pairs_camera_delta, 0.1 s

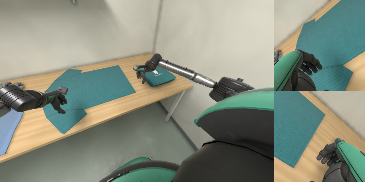R 31 -83 677, -2 70 71, -44 -65 63, 50, tips 15 15 124, 21 80 125, 4 79 125, -12 80 122, -27 82 109. L -382 83 475, -2 69 72, 43 66 -62, 50, tips 15 -15 124, 21 -79 126, 4 -79 125, -12 -80 122, -27 -82 109. Base. Head -26 43. Camera 1376, 2 -70 -72

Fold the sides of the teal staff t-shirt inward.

R: position x=-34 y=+7 z=+31 rotation rx=+0.4 ry=+0.0 rz=+0.1 grip=+1 thumb thumb_x=+0 thumb_y=+0 thumb_z=+0 index index_x=+0 index_y=-1 index_z=+0 middle middle_x=+0 middle_y=+0 middle_z=+0 | L: position x=-30 y=+32 z=+13 rotation rx=+0.0 ry=-0.1 rz=+0.0 grip=-1 thumb thumb_x=+0 thumb_y=+0 thumb_z=+0 index index_x=+0 index_y=+0 index_z=+0 middle middle_x=+0 middle_y=+0 middle_z=+0 ring ring_x=+0 ring_y=+0 ring_z=+0 little little_x=+0 little_y=+0 little_z=+0 | base forward=+0 left=+0 turn_left=+0.0
